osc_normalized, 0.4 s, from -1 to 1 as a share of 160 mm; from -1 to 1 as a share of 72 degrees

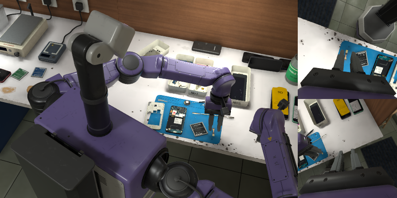R 462 -348 179, 50 5 -87, 9 -100 0, 24. L 485 -162 51, -24 -14 -96, -48 88 -1, 22. Base. Camera -346 -445 1165, 54 39 -75, 58 -81 0

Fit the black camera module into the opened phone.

[0.000, 0.000, 0.000, 0.000, 0.000, 0.000, 0.49, -0.012, -0.019, -0.076, 0.004, -0.005, -0.007, 0.68, 0.000, 0.000, 0.000]
